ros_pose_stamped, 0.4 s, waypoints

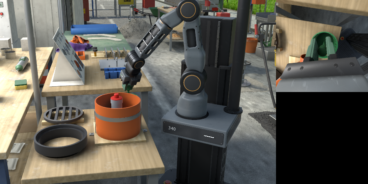R 61 -350 143, -30 -42 -86, -83 56 1, 23. Base. Camera 1423 443 668, -83 -45 -33, -47 88 0
pose: {position: {x: 0.0615, y: -0.3502, z: 0.1430}, orientation: {x: 0.452, y: -0.851, z: 0.121, w: 0.238}}
gripper: {position: 0.0230}
base: {forward: 0.0000, left: 0.0000, turn_left: 0.000}

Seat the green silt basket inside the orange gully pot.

pose: {position: {x: 0.0614, y: -0.3503, z: 0.1646}, orientation: {x: 0.452, y: -0.851, z: 0.122, w: 0.238}}
gripper: {position: 0.0129}
